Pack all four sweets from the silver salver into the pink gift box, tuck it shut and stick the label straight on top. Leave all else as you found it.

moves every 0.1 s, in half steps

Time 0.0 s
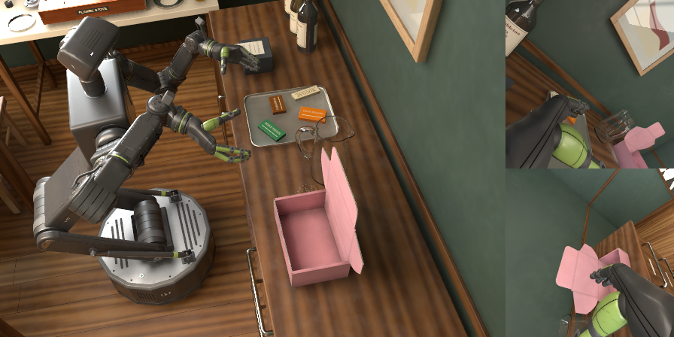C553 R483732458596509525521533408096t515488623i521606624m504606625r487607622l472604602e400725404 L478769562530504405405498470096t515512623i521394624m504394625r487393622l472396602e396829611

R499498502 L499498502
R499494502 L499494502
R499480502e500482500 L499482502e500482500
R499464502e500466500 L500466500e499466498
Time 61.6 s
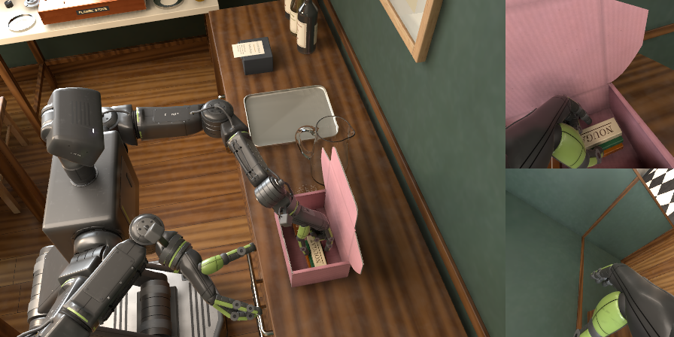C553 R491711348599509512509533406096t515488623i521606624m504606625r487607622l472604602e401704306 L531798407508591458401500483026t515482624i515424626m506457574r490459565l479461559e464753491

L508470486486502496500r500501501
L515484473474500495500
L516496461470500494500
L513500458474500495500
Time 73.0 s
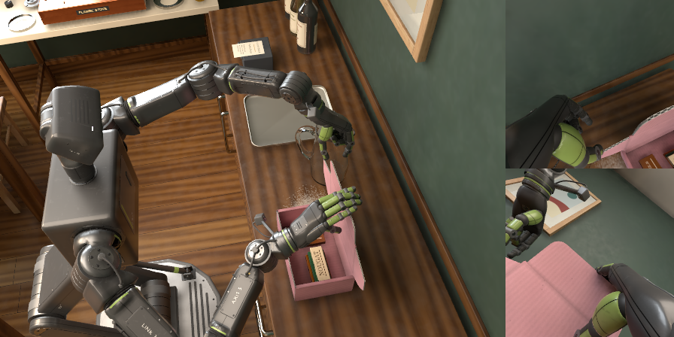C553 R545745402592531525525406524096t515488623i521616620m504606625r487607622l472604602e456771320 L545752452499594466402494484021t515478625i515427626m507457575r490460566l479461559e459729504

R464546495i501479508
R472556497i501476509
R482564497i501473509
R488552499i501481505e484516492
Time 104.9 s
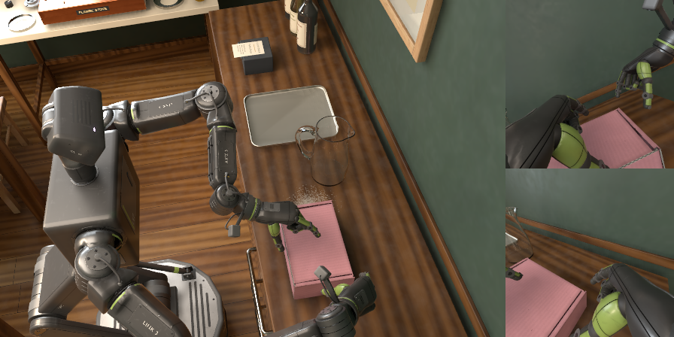C553 R544776372481581555593498535057t516496624i515592625m507544575r490540566l479539560e462762323 L518773402545585471411543487057t515504624i515408625m506456574r490460567l479461560e463734488

R461460475507528498500t500513500i500487500 L474400522489496518500t500487500i500513500e484446529
R453470481507528498500t500512500i500488500 L470396527486496523500t500488500i500512500e481450532
R457478489506524500500t500513500i500488500 L470396534485498527500t500487500i500513500r500500499e480456538
R467482493504518499500t500513500i500488500 L471398538483500526500t500487500i500512500e479464542
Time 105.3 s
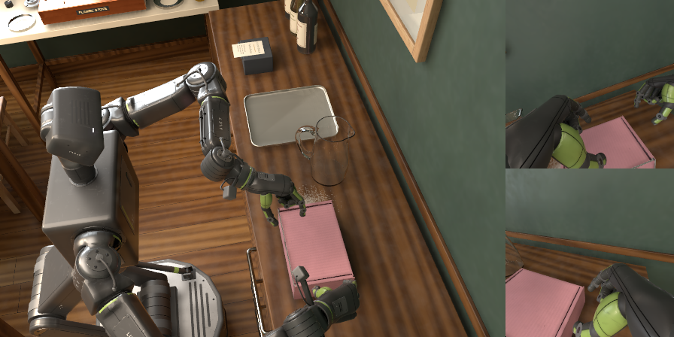C553 R535770368493579561599496517034t515511624i515576625m507544575r490540566l479539560e449761311 L511751408530588463405525481034t515489624i515424625m506456574r490460566l479461560e459723496

R480488497502510499500t500511500i500495500 L472402544481506526500t500489500i500505500e477472548
Rt500510500i500495500 L472406551479512524500t500491500i500505500
Rt500498500i500498500 L474412559478518519500t500499500i500505500
Rt500506499i501488498m500500498r500501499l500500499 L475418564478522515500t501488498i502517497m500500498r500500498l500500498
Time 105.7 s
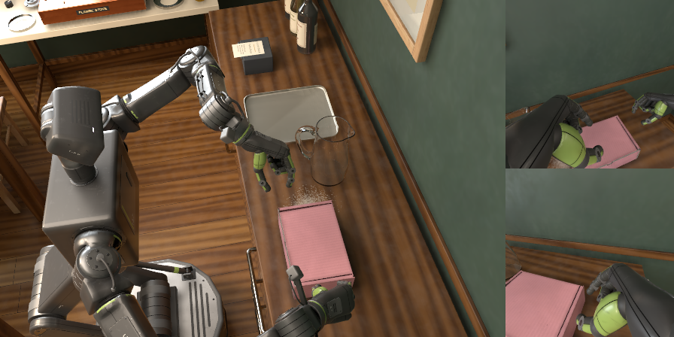C553 R534770368495578562599495514024t515519624i515571625m507544575r490540566l479539560e446760308 L505732418512585448401507489022t515480624i515430625m506456574r490460566l479461560e454719509

Rt500503500i500498500m500500499r500501500l500499500 L475426570475526510500t500497499i500504499m500501500r500501500l501500500
Rl500499500 L476436574474528504500t501484497i501513497m500500498r500500498l500500499
Rt500505500i500498500l501500500 L479446579476528498500t500503501i499491502m500500501r500500501l500500501
Rt500501500i500502500m500500501 L481454582477526494500
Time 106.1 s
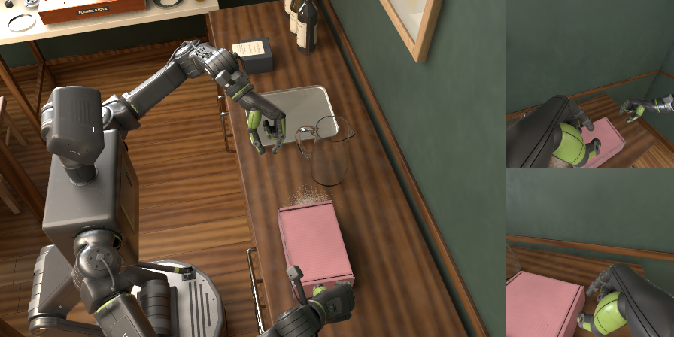C553 R534770368495578562599495514015t515525624i516566625m507544574r490541566l479539559e446760308 L501718434498574433400504508010t516471623i516436625m506457573r490460565l479461559e448726524

L480460586476524488500t499507502e462548565
Ri499503500 L480466590475524483500e459552562
L481474596477522477500e456560559
L482482601479518476500e453564554
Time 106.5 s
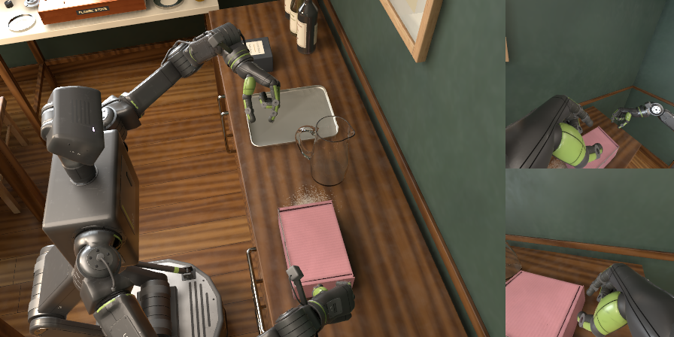C553 R534770368495578562599495514017t515524624i515569625m507544574r490541566l479539559e446760308 L497711453495561421405521522018t515477625i515430626m506456574r490460566l478461559e439737538

L481490605482514473500e445560552
L480494608483510471500e442558549
Re505504503 L479500610485506469500e440558540
L480508608490502468500
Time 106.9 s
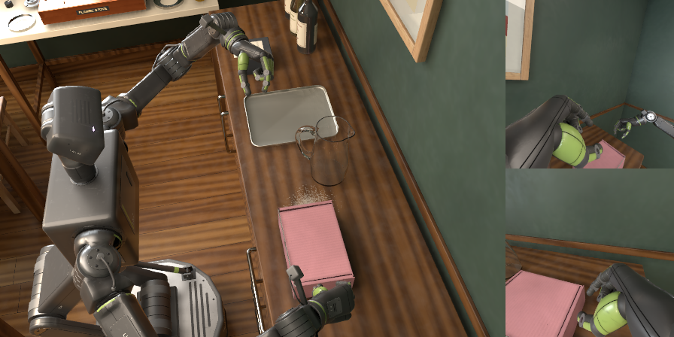C553 R534770368495578562599495514017t515524624i515569625m507544574r490541566l479539559e446760308 L494710476502551414413544524018t515477625i515430626m506456574r490460566l478461559e427750548

L478512606494498469500
L479518604497494472500
L479520604501492473500
L479524602505490474500
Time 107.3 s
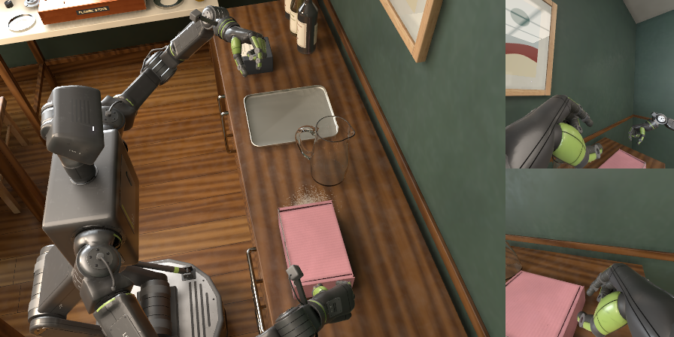C553 R534770368495578562599495514017t515524624i515569625m507544574r490541566l479539559e446760308 L491714499517548414423561519018t515477625i515430626m506456574r490460566l478461559e413759554

L479530602506490477500e436518516
L480532600508488477500
L478534598511486480500
L479538596513484483500
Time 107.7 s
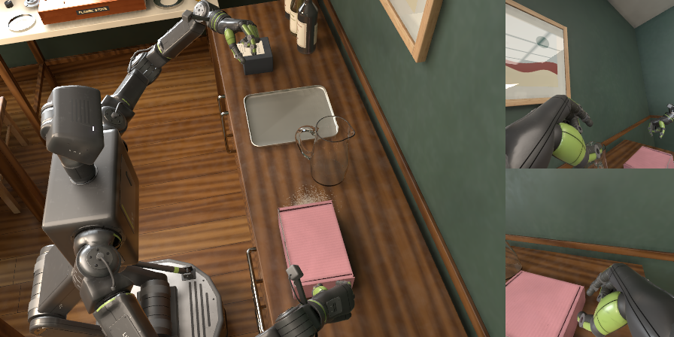C553 R534770368495579562599495514017t515524624i515569625m507544574r490541566l479539559e446760308 L488721519532548418432571516018t515477625i515430626m506456574r490460566l478461559e399762557

L479540596514484485500
L478542593516484486500e469524498
Re499492498 L476544591516484488500
L476548591515482490500
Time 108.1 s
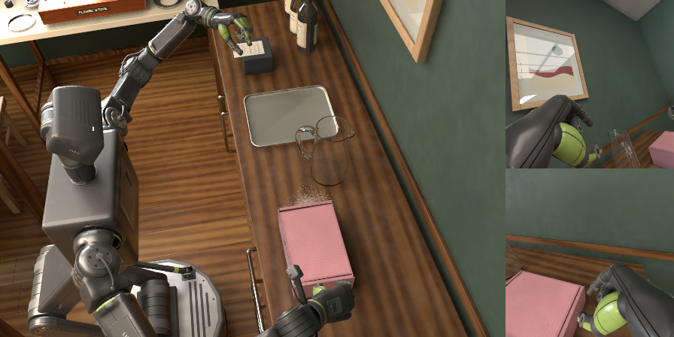C553 R534770368495579562599495514017t515524624i515569625m507544574r490541566l479539559e446760308 L484732543549552430439577515018t515477625i515430626m506456574r490460566l478461559e391766558

L475548588515482491500
L473552586514482493500
L473552586514482493500
L472554584514480493500
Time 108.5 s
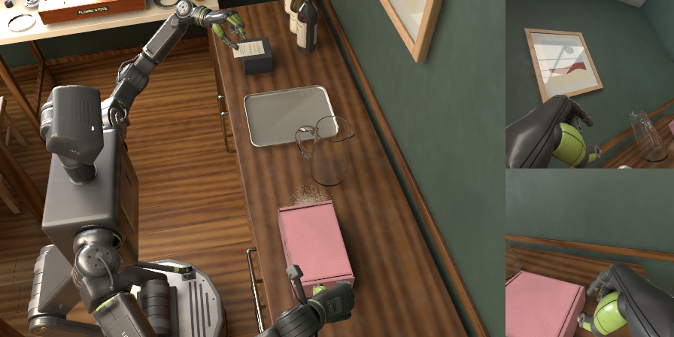C553 R534770369495579562599495514017t515524624i515569625m507544574r490541566l479539559e446759308 L479743563561555443441580515018t515476625i515430626m506456574r490460566l478461559e387772556

L470556583514480493500e484522492
L468556583514480495500
L467556580514478495500
L467560578512478495500
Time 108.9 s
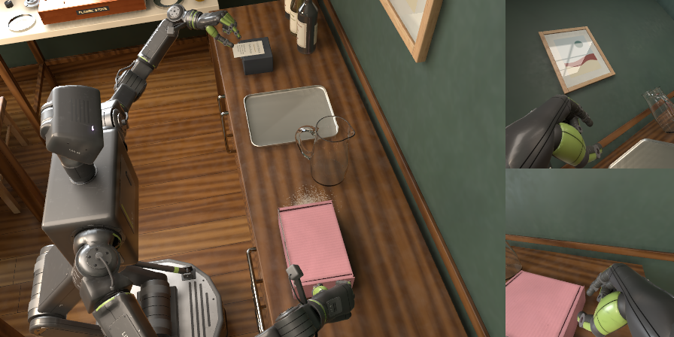C553 R534770369495579562599495514017t515524624i515569625m507544574r490541566l479539559e446759308 L473756582572557460443581513018t515476625i515430626m506456574r490460566l478461559e384777554

L465562578512478495500
L463562577512476495500
L464562575510474494500e487516493
L462562573510474494500
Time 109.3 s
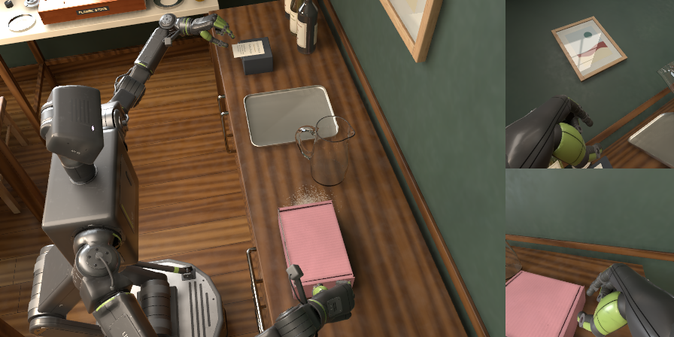C553 R534770369495579562599495514017t515524624i515569625m507544574r490541566l479539559e446759308 L467769597579556475444583509018t515476625i515430626m506456574r490460566l478461559e382782552

L461560568509474496500
L465558563507476496500
L473546549505482497500
L481530532505486497500
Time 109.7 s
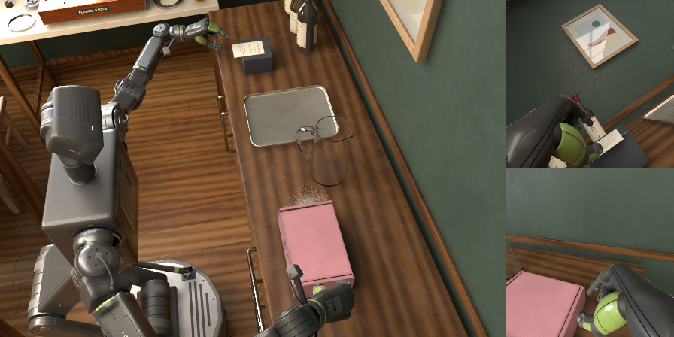C553 R534770369495579562599495514017t515524624i515569625m507544574r490541566l479539559e446760308 L460782613584554493446584504018t515476625i515430626m506456574r490460566l478461559e383784551

L490514516
hold
hold
hold
hold
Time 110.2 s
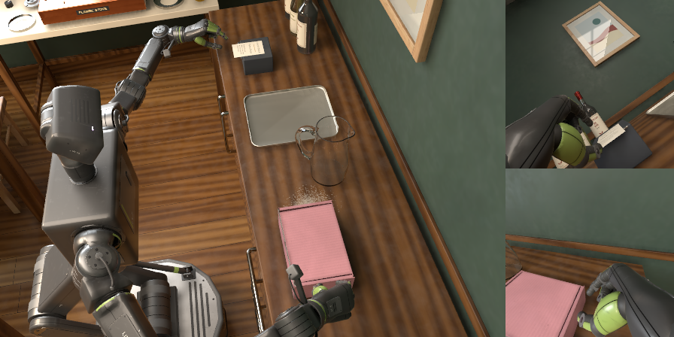C553 R534770369495579562599495514017t515524624i515569625m507544574r490541566l479539559e446759308 L459783614584554495446584504018t515476625i515430626m506456574r490460566l478461559e383784551

hold
R499500496
R502500494 L499496496
R502500494
hold
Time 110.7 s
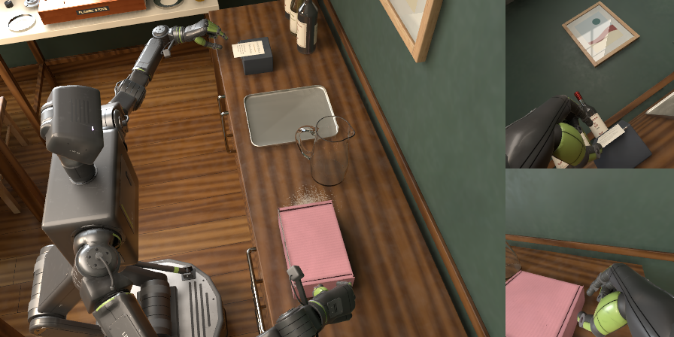C553 R534770368495579562599495514017t515524624i515569625m507544574r490541566l479539559e446760308 L459783614584554495446584504018t515476625i515430626m506456574r490460566l478461559e383784551

L499496498
hold
L503500497
L516508496
L526518494
L531522494
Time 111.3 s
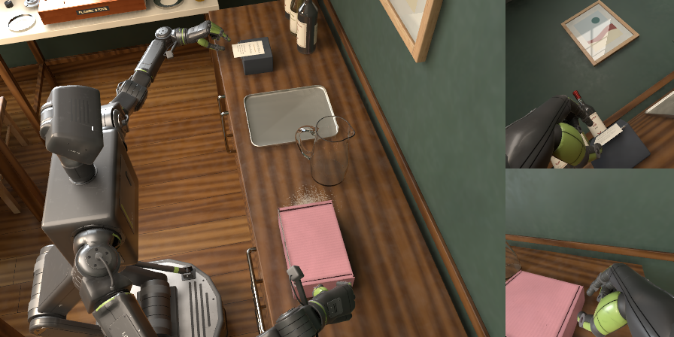C553 R534770368495579562599495514017t515524624i515569625m507544574r490541566l479539559e446760308 L462785613584554495446584504018t515476625i515430626m506456574r490460566l478461559e385785551

L529520493
L524518494
L519516497
L517512498
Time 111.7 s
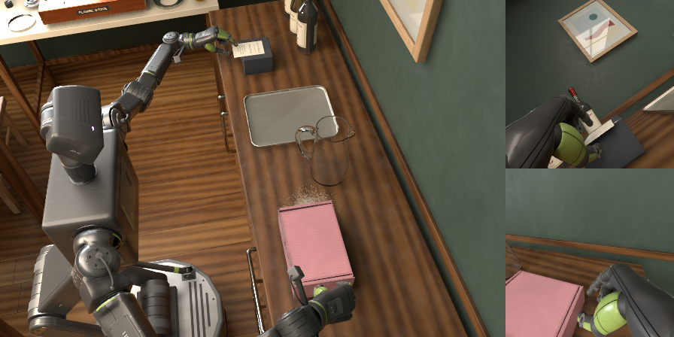C553 R534770368495579562599495514017t515524624i515569625m507544574r490541566l479539559e446760308 L468790612584554495446584504018t515476625i515430626m506456574r490460566l478461559e389786550

L513510497
hold
L501498498
Lt500495500i499503500
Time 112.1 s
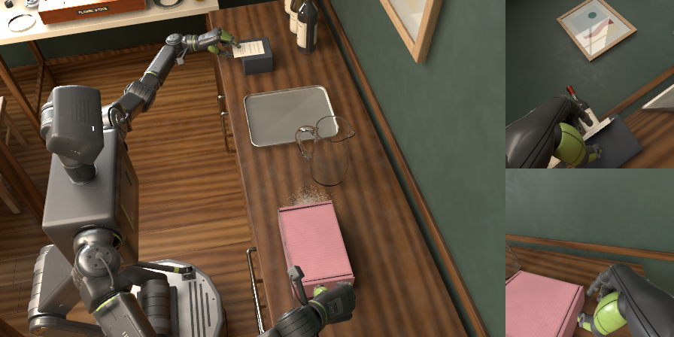C553 R534770368495579562599495514017t515524624i515569625m507544574r490541566l479539559e446760308 L470792612584554495446584504018t515476625i515430626m506456574r490460566l478461559e391786550

Lt500493500i500506500
Lt500493500i500506500
Lt500494500i500507500
Lt500495500i500507500
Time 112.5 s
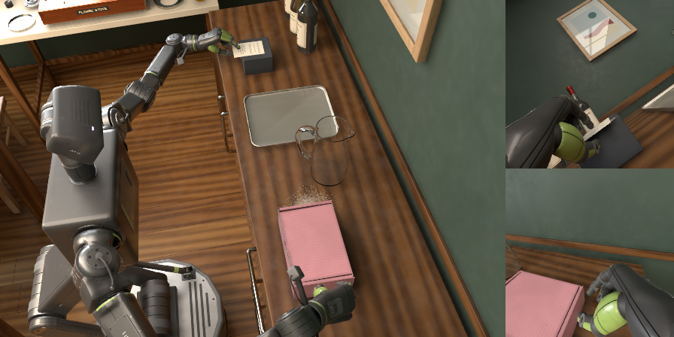C553 R534770368495579562599495514017t515524624i515569625m507544574r490541566l479539559e446760308 L470792612584554495446584504008t515469625i515436626m506457574r490460566l478461559e391786550

Lt500495500i501507500
Lt500495500i501507500
Lt500494500i501507500
Lt500494499i501507499
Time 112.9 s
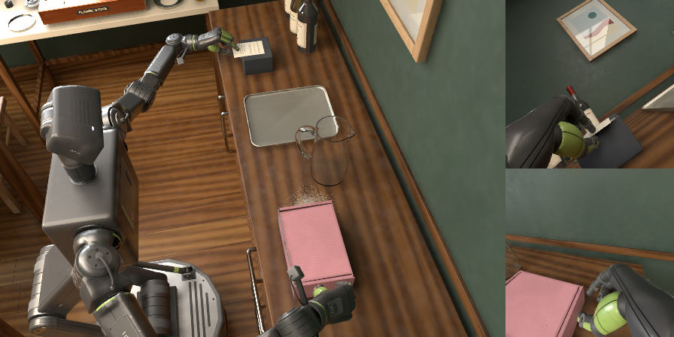C553 R534770368495579562599495514017t515524624i515569625m507544574r490541566l479539559e446760308 L470792612584554495446584504000t515463625i516444626m506456574r490460566l478461559e391786550

Lt500494499i500502499
Lt500496498i501507498
Lt500494498i501510497m500500497r500500497l501500498
hold
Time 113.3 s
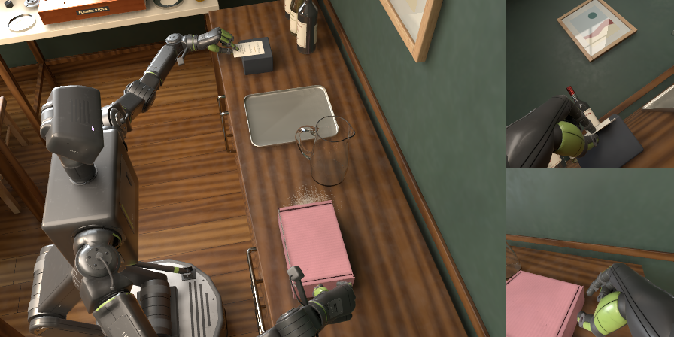C553 R534770368495579562599495514017t515524624i515569625m507544574r490541566l479539559e446760308 L470792612584554495447584504000t515461624i516445626m506456573r490460565l479461559e391786550

Lm500500497r500500497l501500497
Lm500500497r500500497l500500497
Lm500500497r500500497
Lm500500497l500499498
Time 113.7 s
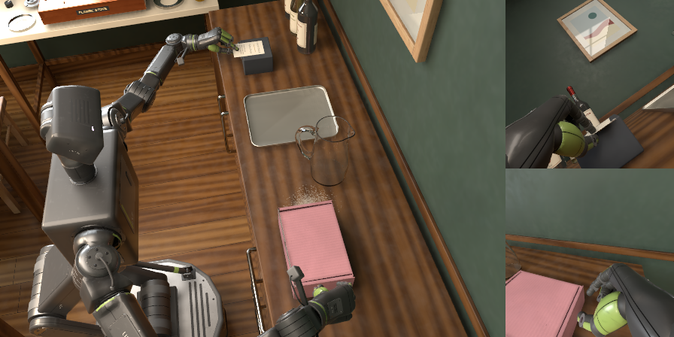C553 R534770368495579562599495514017t515524624i515569625m507544574r490541566l479539559e446760308 L470792612584554495447584504000t515461624i516445626m506456569r490460561l479461555e391786550

hold
L500492500499500498500t501495498m500500498r500499499l500499499
L502480501500500494500
L504468499500500492500
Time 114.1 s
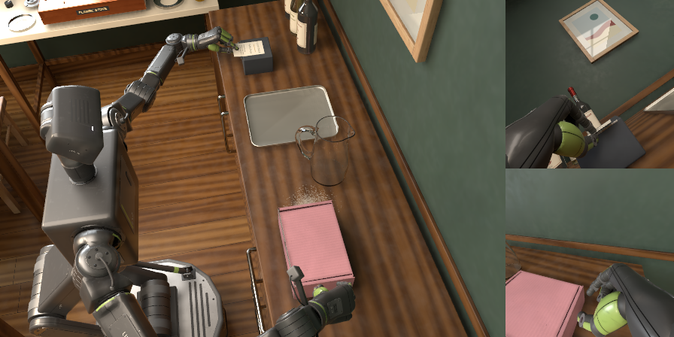C553 R534770368495579562599495514017t515524624i515569625m507544574r490541566l479539559e446760308 L470790612585552495448586504000t516460624i516447626m506456567r490459560l478460554e392785550

L506462500500500492500i501507498r500499499
L508458500500500494500
L510454501500500494500
L513448499e500486506
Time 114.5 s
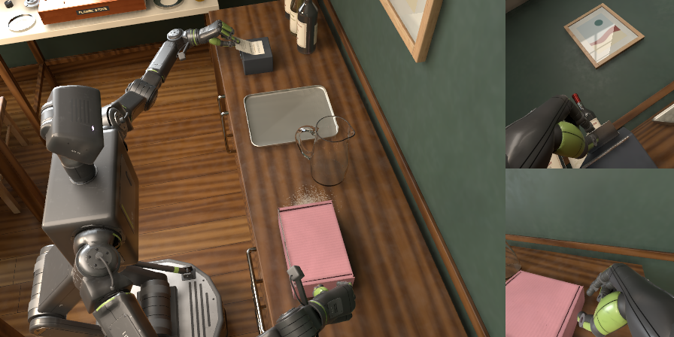C553 R534770368495579562599495514017t515524624i515569625m507544574r490541566l479539559e446760308 L473782613588547494453588503000t516460624i517449625m506456566r490459559l478460554e393784551

L512442501501500496500e498482506
L505436497e496482509
L497428495
L499424481
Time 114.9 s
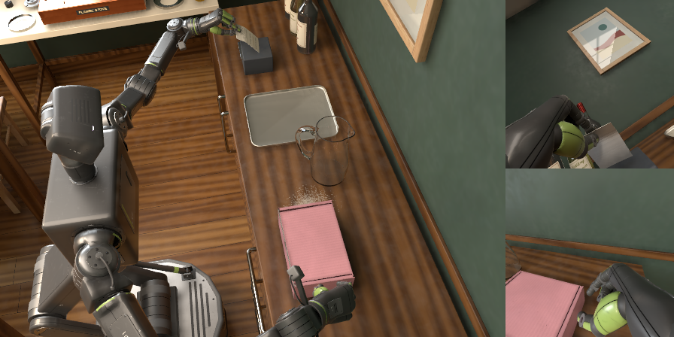C553 R534770368495579562599495514017t515524624i515569625m507544574r490541566l479539559e446760308 L475769613589546495454589504000t516460624i517449625m506456566r490459559l478460554e392780553

L506424460501504502500
L516428440501508504500
L523432429500508506500
L529440423502510507500
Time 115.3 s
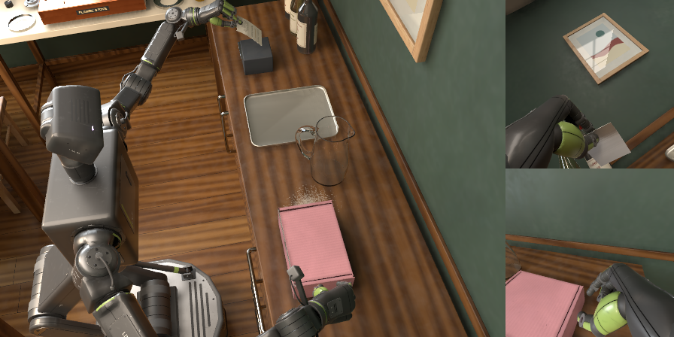C553 R534770368495579562599495514017t515524624i515569625m507544574r490541566l479539559e446760308 L478754602587549491451587506000t516460624i517449625m506456566r490459559l478460554e388780553

L532444417502510507500e484486506
L533450415502512507500
L533456414502512509500
L533458414502512509500
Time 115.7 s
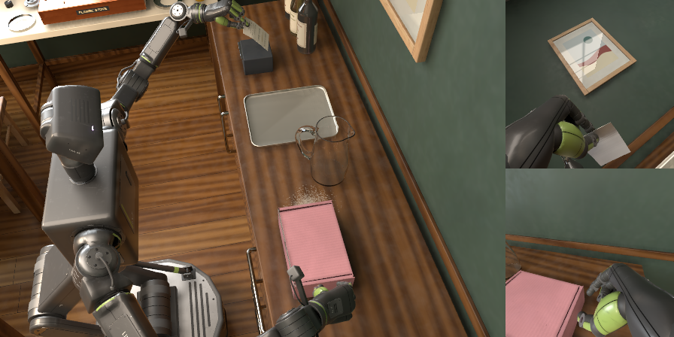C553 R534770368495579562599495514017t515524624i515569625m507544574r490541566l479539559e446759308 L485744584582555485446583512000t516460624i517449625m506456566r490459559l478460554e386776554

L532460411502512509500
L530464411500510506500e493466513
L530466409500508506500
L529468406502508507500
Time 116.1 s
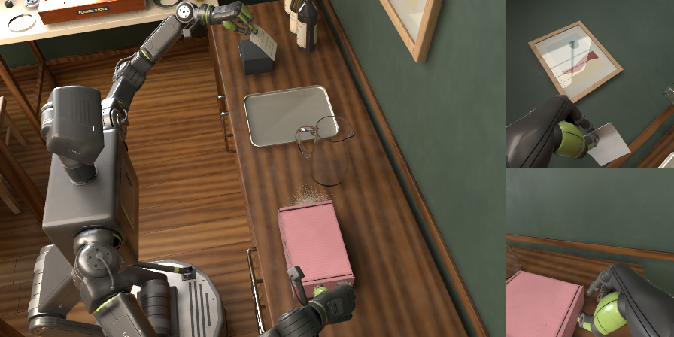C553 R534770368495579562599495514017t515524624i515569625m507544574r490541566l479539559e446760308 L492737564577560480442580517000t516460624i517449625m506456566r490459559l478460554e384769557

L525468405502506507500
L522472409501504504500
L518476416501504504500
L515480421e498446506
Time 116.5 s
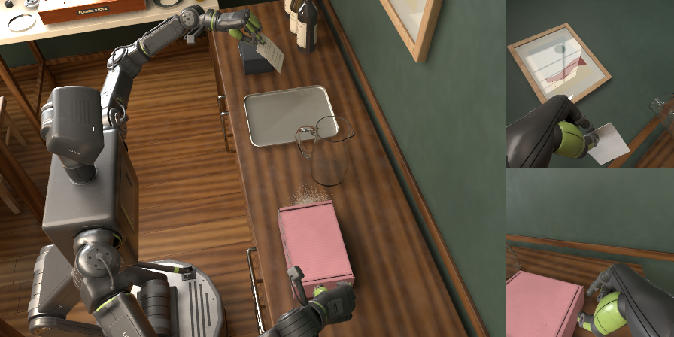C553 R534770368495579562599495514017t515524624i515569625m507544574r490541566l479539559e446760308 L497731544573564478439576520000t516460624i517449625m506456566r490459559l478460554e383756559

L512480424499500502500e518478503
L512482424499500504500e539514500
L514482417499500504500
L514480407499498504500
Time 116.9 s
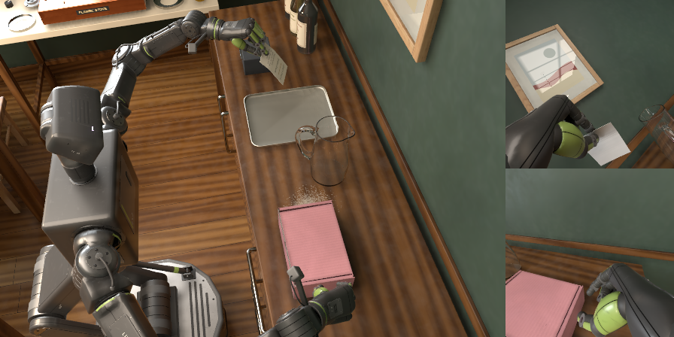C553 R534770368495579562599495514017t515524624i515569625m507544574r490541566l479539559e446760308 L500728528571567478437575520000t516460624i517449625m506456566r490459559l478460554e390756559

L511480402501496502500
L509482401501496502500
L508484401499494502500
L508486401499492502500
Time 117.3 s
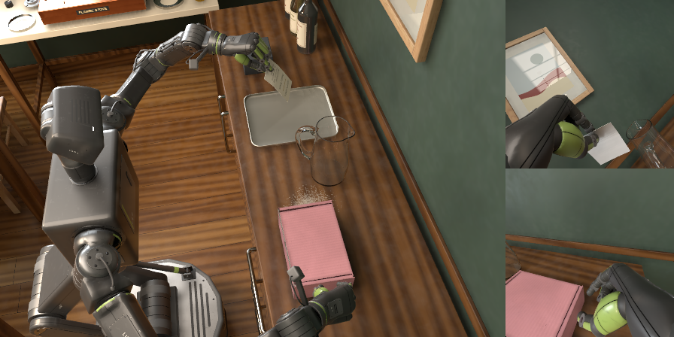C553 R534770368495579562599495514017t515524624i515569625m507544574r490541566l479539559e446760308 L502725506570568481434573519000t516460624i517449625m506456566r490459559l478460554e407759556

L508490399500492500500
L510494399498494499500
L509500401498492499500
L511506402499492498500
